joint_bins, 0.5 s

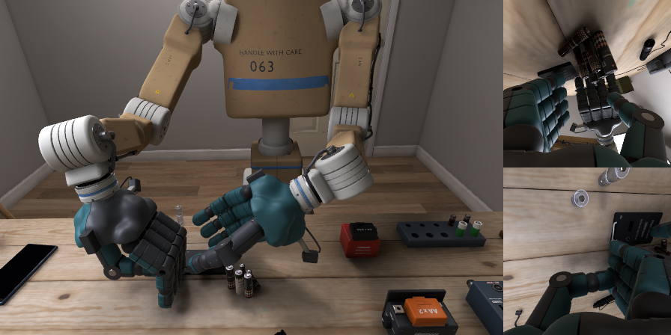R joints 46 24 66 -144 102 98, 664 -276 23, 11 22 -97, 0 97 22, 0, tips 0 30 144, 43 52 183, 14 52 183, -14 52 183, -43 52 183. L joints 47 -6 61 -125 78 3, 634 -156 76, 9 -86 -50, 95 -7 30, 79, tips 0 54 180, 43 -51 183, 14 -51 183, -14 -51 183, -43 -51 183. Torso joints 462. Camera 1053 -69 461, -88 -2 -48, -1 100 -3

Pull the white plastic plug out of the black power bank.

128 127 128 127 128 129 0 128 128 128 128 129 130 128 129 130 128 129 130 128 129 130 128 128 128 128 128 128 133 128 128 128 128 128 128 128 128 128 128 128 128 128 128 128 128
